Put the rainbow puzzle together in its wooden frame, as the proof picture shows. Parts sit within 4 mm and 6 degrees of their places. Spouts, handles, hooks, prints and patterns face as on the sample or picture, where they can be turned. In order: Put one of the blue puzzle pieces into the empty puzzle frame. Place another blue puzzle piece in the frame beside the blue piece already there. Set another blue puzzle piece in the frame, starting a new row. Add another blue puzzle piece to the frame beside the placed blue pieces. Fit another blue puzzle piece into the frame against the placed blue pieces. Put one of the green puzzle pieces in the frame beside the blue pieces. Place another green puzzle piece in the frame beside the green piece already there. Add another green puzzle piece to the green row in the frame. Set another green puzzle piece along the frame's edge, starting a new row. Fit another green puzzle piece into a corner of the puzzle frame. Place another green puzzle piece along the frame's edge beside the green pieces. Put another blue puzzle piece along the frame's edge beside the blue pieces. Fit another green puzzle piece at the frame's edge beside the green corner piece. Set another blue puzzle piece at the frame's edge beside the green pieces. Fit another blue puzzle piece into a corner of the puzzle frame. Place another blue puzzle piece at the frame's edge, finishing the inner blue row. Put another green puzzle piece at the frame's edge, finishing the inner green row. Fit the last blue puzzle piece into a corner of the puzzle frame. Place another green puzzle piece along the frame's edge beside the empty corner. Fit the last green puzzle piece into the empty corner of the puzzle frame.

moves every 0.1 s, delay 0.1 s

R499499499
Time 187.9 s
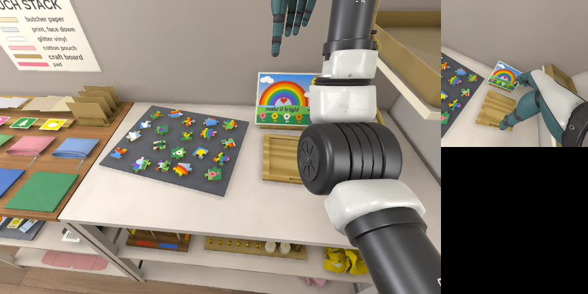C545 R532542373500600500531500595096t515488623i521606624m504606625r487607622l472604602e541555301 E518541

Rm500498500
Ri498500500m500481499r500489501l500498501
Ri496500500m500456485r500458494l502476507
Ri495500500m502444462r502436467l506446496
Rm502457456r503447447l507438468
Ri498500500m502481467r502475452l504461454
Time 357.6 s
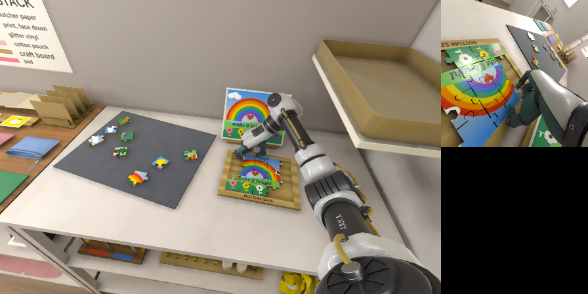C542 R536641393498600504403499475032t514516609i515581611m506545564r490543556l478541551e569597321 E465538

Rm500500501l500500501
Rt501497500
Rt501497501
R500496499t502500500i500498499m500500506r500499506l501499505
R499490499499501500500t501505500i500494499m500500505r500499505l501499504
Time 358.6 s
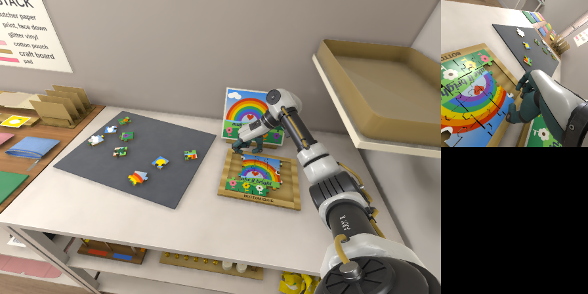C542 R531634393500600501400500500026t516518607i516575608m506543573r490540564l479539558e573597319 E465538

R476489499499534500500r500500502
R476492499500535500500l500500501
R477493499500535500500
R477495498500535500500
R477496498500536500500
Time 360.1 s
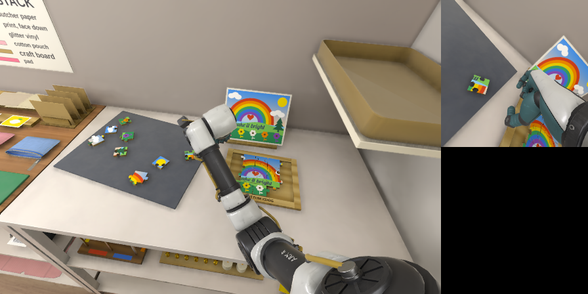C542 R502630392499600500508500600030t516516607i516578608m506544574r490540566l479539560e532621305 E465538

R482500497500532499500
R482500497500533499500
R481502497500534499500
R482502497500534500500
R481504497500535500500
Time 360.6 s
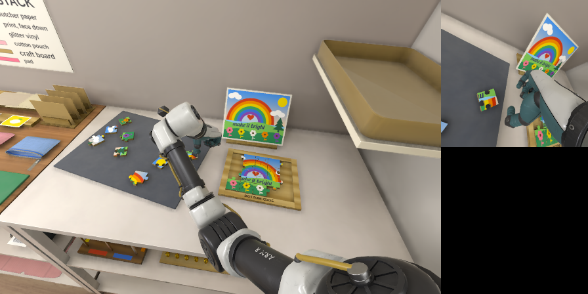C542 R494631391500600500559500580030t516516607i516578608m506544574r490540566l479539560e511616304 E465538

R481505497500535500500
R482507497500533499500
R484508497500530500500
R487510497500524500500
R491511497500518500500
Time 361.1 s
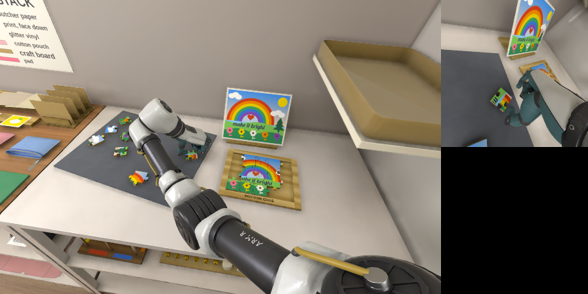C542 R485635390500600500593500537030t516516607i516578608m506544574r490540566l479539560e498603310 E465538

R495508498500511500500
R498503499
hold
R500498499501500500500
hold
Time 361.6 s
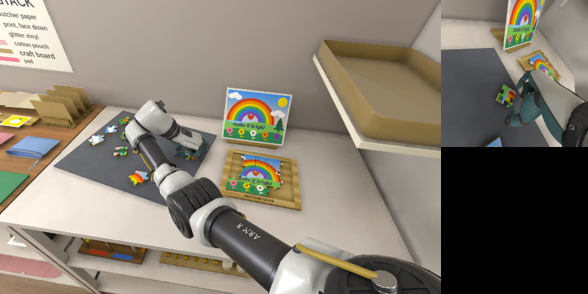C542 R483638390500600500597500524030t516516607i516578608m506544574r490540566l479539560e495597312 E465538

hold
R500504499500501500500
R500509499
R500511499
R500507499
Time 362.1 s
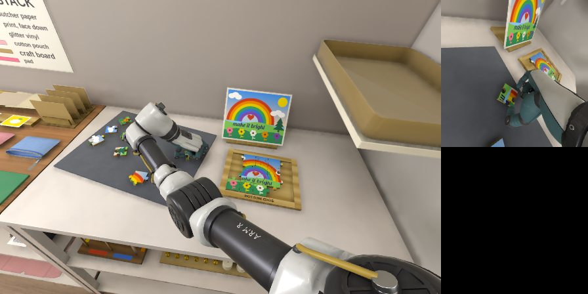C542 R483641390500600500597500523030t516516607i516578608m506544574r490540566l479539560e495596312 E465538

R500503498
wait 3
R500498499
hold
Rt501511499i501488500
hold
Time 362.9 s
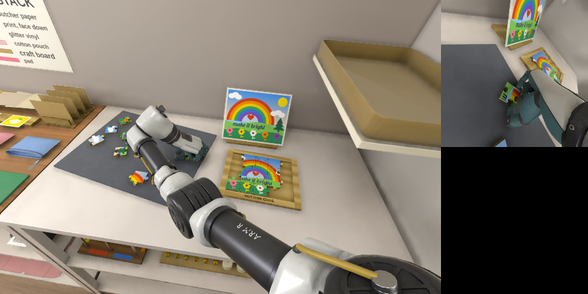C542 R483643390500600500597500523030t516516607i516578608m506544574r490540566l479539560e495597312 E465538

Rt501511499
Rt500500499i501498498
Rt500505498i501494496m500500498r500500497l500500498
Rt500510496i502489494m500500497l501500497
Rt501511497m500500497
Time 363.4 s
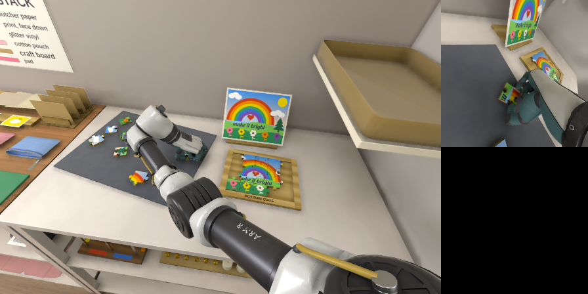C542 R483643390500600500597500523024t516519607i517572608m506544574r490540566l479539559e495597312 E465538

Rt501513497i502488496m500500497r500500497l501501497
Rm500500497
Rm500500497r500500497l500500498
Rm500500497r500500497l500500498
hold
